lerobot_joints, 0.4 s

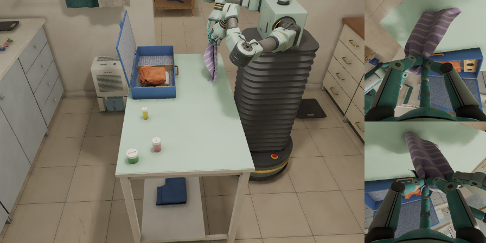R joints 92 26 -68 128 119 -105 66, 403 6 1100, 24 39 -89, 29 84 45, 5, tips 0 -11 146, 10 5 146, -8 4 147. L joints 92 42 -68 133 124 -100 38, 402 84 1099, 23 -40 -89, -4 91 -42, 5, tips 0 2 146, 12 -8 146, -13 -8 144. Torso joints 379. Base. Camera 650 1597 1855, -3 -75 -66, -100 5 -1
{"right_j1.pos": 92.0, "right_j2.pos": 25.7, "right_j3.pos": -68.5, "right_j4.pos": 127.9, "right_j5.pos": 119.1, "right_j6.pos": -105.2, "right_j7.pos": 65.9, "right_grip.pos": 4, "right_thumb_x.pos": 0.0, "right_thumb_y.pos": -11.4, "right_thumb_z.pos": 146.3, "right_index_x.pos": 10.2, "right_index_y.pos": 5.2, "right_index_z.pos": 146.4, "right_middle_x.pos": -7.6, "right_middle_y.pos": 4.2, "right_middle_z.pos": 146.7, "left_j1.pos": 92.2, "left_j2.pos": 42.4, "left_j3.pos": -67.6, "left_j4.pos": 132.9, "left_j5.pos": 123.5, "left_j6.pos": -100.0, "left_j7.pos": 38.2, "left_grip.pos": 3, "left_thumb_x.pos": 0.0, "left_thumb_y.pos": 2.0, "left_thumb_z.pos": 145.8, "left_index_x.pos": 11.6, "left_index_y.pos": -7.8, "left_index_z.pos": 145.9, "left_middle_x.pos": -12.7, "left_middle_y.pos": -7.8, "left_middle_z.pos": 144.5, "t1.pos": 378.6, "forward.pos": 0.0, "left.pos": 0.0, "turn_left.pos": 0.0}

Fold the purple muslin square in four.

{"right_j1.pos": 89.7, "right_j2.pos": 27.3, "right_j3.pos": -68.8, "right_j4.pos": 128.9, "right_j5.pos": 117.6, "right_j6.pos": -106.0, "right_j7.pos": 68.1, "right_grip.pos": 0, "right_thumb_x.pos": 0.0, "right_thumb_y.pos": -4.4, "right_thumb_z.pos": 143.0, "right_index_x.pos": -0.2, "right_index_y.pos": 0.1, "right_index_z.pos": 140.5, "right_middle_x.pos": 3.1, "right_middle_y.pos": -2.3, "right_middle_z.pos": 140.5, "left_j1.pos": 89.2, "left_j2.pos": 40.4, "left_j3.pos": -67.6, "left_j4.pos": 130.2, "left_j5.pos": 122.2, "left_j6.pos": -99.7, "left_j7.pos": 33.6, "left_grip.pos": 0, "left_thumb_x.pos": 0.0, "left_thumb_y.pos": -3.9, "left_thumb_z.pos": 142.6, "left_index_x.pos": 2.9, "left_index_y.pos": -1.6, "left_index_z.pos": 141.5, "left_middle_x.pos": -8.2, "left_middle_y.pos": -4.6, "left_middle_z.pos": 142.0, "t1.pos": 377.6, "forward.pos": 0.0, "left.pos": 0.0, "turn_left.pos": 0.0}
